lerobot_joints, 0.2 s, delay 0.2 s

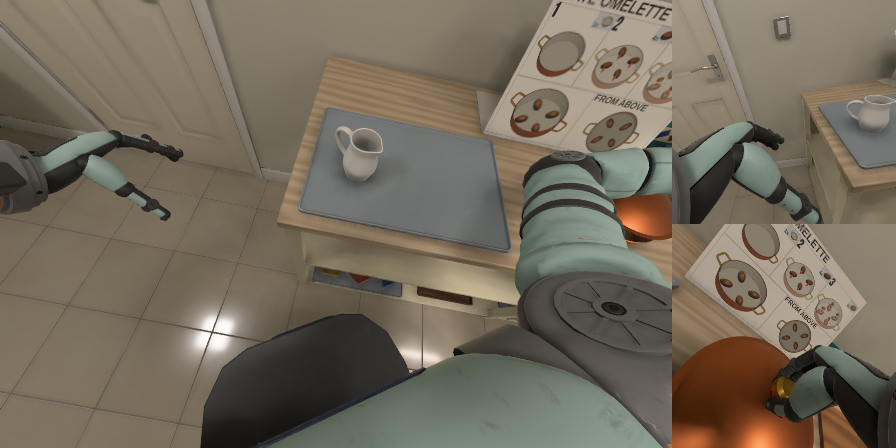R joints 63 57 102 89 28 -140 -12, 240 -752 108, 2 0 -100, 73 -69 2, 13, tips 13 25 104, 19 51 105, 5 50 105. L joints 66 81 -36 139 90 -63 98, 452 105 145, -11 -56 -82, -98 20 0, 81, tips 13 10 103, 18 -89 104, 3 -89 105. Torso joints 123. Base. Camera 213 -28 422, 36 -22 -90, -33 -94 10
{"right_j1.pos": 63.1, "right_j2.pos": 56.9, "right_j3.pos": 102.5, "right_j4.pos": 89.3, "right_j5.pos": 27.8, "right_j6.pos": -140.3, "right_j7.pos": -12.3, "right_grip.pos": 16, "right_thumb_x.pos": 12.8, "right_thumb_y.pos": 24.7, "right_thumb_z.pos": 104.2, "right_index_x.pos": 19.4, "right_index_y.pos": 50.9, "right_index_z.pos": 105.4, "right_middle_x.pos": 5.4, "right_middle_y.pos": 50.1, "right_middle_z.pos": 105.2, "left_j1.pos": 66.2, "left_j2.pos": 80.7, "left_j3.pos": -35.9, "left_j4.pos": 138.9, "left_j5.pos": 90.0, "left_j6.pos": -63.2, "left_j7.pos": 98.0, "left_grip.pos": 100, "left_thumb_x.pos": 12.7, "left_thumb_y.pos": 10.3, "left_thumb_z.pos": 103.3, "left_index_x.pos": 17.8, "left_index_y.pos": -89.0, "left_index_z.pos": 104.3, "left_middle_x.pos": 3.4, "left_middle_y.pos": -89.5, "left_middle_z.pos": 105.3, "t1.pos": 123.5, "forward.pos": 0.0, "left.pos": 0.0, "turn_left.pos": 0.0}

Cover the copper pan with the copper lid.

{"right_j1.pos": 62.9, "right_j2.pos": 56.5, "right_j3.pos": 102.6, "right_j4.pos": 89.5, "right_j5.pos": 27.9, "right_j6.pos": -140.1, "right_j7.pos": -12.5, "right_grip.pos": 1, "right_thumb_x.pos": 14.9, "right_thumb_y.pos": 42.4, "right_thumb_z.pos": 98.8, "right_index_x.pos": 17.2, "right_index_y.pos": 36.6, "right_index_z.pos": 99.9, "right_middle_x.pos": 5.4, "right_middle_y.pos": 46.0, "right_middle_z.pos": 103.8, "left_j1.pos": 66.1, "left_j2.pos": 80.8, "left_j3.pos": -35.9, "left_j4.pos": 138.9, "left_j5.pos": 89.9, "left_j6.pos": -63.1, "left_j7.pos": 98.0, "left_grip.pos": 100, "left_thumb_x.pos": 12.7, "left_thumb_y.pos": 10.2, "left_thumb_z.pos": 103.3, "left_index_x.pos": 17.8, "left_index_y.pos": -89.0, "left_index_z.pos": 104.3, "left_middle_x.pos": 3.4, "left_middle_y.pos": -89.4, "left_middle_z.pos": 105.3, "t1.pos": 123.6, "forward.pos": 0.0, "left.pos": 0.0, "turn_left.pos": 0.0}
